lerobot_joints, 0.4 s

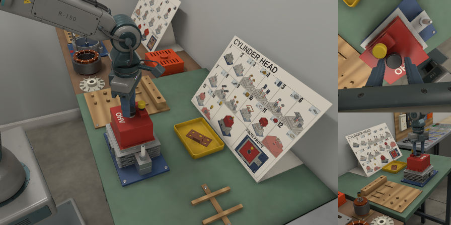R joints 7 4 -7 114 0 62 33, 440 -97 974, 0 0 -100, -74 -68 0, 36. Torso joints 401. Base. Camera 188 -606 1454, 46 59 -66, 81 -58 5
{"j1.pos": 7.0, "j2.pos": 4.1, "j3.pos": -7.4, "j4.pos": 113.7, "j5.pos": 0.3, "j6.pos": 62.1, "j7.pos": 32.9, "grip.pos": 33, "t1.pos": 400.6, "forward.pos": 0.0, "left.pos": 0.0, "turn_left.pos": 0.0}

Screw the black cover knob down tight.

{"j1.pos": 9.5, "j2.pos": 4.0, "j3.pos": -5.6, "j4.pos": 113.9, "j5.pos": 0.5, "j6.pos": 61.9, "j7.pos": -18.9, "grip.pos": 33, "t1.pos": 400.6, "forward.pos": -0.1, "left.pos": 0.0, "turn_left.pos": 0.0}
